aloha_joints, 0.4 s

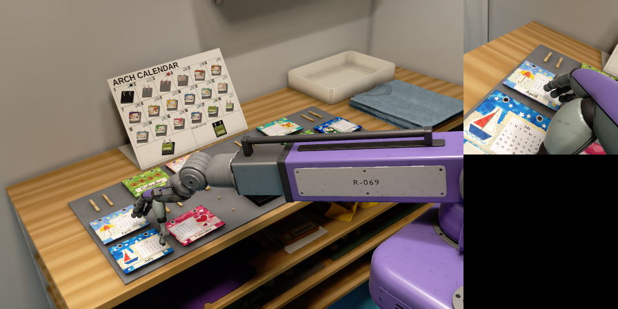R joints -30 79 84 -6 -36 40, 647 365 61, 3 36 -93, 100 1 4, 93, tips 15 -15 119, 22 109 116, 3 111 120, -13 112 116, -28 107 95. Torso joints 687. Base. Camera -208 730 785, 69 -51 -51, -62 -78 -6
[-0.525, 1.379, 0.084, -0.107, -0.621, 0.695, 1.00, 0.015, -0.015, 0.119, 0.022, 0.109, 0.116, 0.003, 0.111, 0.120, -0.013, 0.112, 0.116, -0.028, 0.107, 0.095, 0.687, 0.000, 0.000, 0.000]

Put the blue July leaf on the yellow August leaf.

[-0.562, 1.371, 0.091, -0.145, -0.615, 0.755, 1.00, 0.015, -0.015, 0.119, 0.022, 0.109, 0.116, 0.003, 0.112, 0.120, -0.013, 0.112, 0.116, -0.028, 0.107, 0.095, 0.687, 0.000, 0.000, 0.000]
